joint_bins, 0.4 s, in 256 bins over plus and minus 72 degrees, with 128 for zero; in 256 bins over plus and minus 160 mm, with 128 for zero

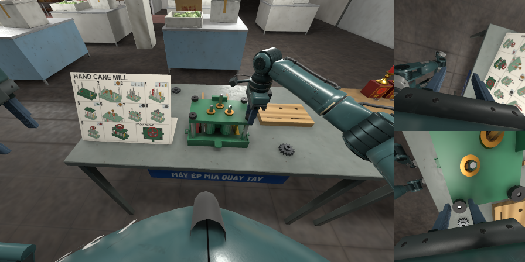R joints 74 26 -65 70 70 -102 -49, 566 -177 963, -1 -1 -100, 100 -3 -1, 41. L joints 92 88 -63 124 107 -115 -49, 299 381 1118, 0 1 -100, 100 2 0, 60. Torso joints 413. Base. Head 3 46. Camera 110 4 1342, 70 4 -72, 5 -100 0

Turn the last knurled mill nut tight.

130 129 123 128 132 131 86 2 128 128 128 128 128 128 128 140 128 128 128 128 128 128
